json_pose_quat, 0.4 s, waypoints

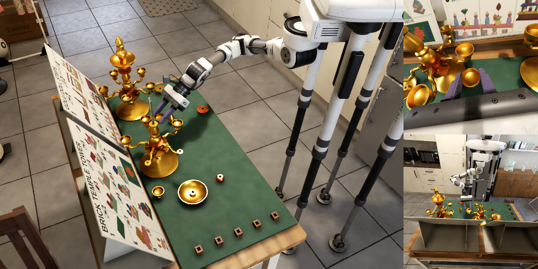R 757 115 138, 65 49 -59, 60 -80 0, 38. Base. Camera 577 1128 1058, 1 -71 -71, -100 -1 -1
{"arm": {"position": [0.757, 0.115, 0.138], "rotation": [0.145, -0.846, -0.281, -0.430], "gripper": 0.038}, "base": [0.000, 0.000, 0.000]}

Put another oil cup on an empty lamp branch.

{"arm": {"position": [0.712, 0.148, 0.203], "rotation": [0.114, -0.865, -0.224, -0.434], "gripper": 0.001}}
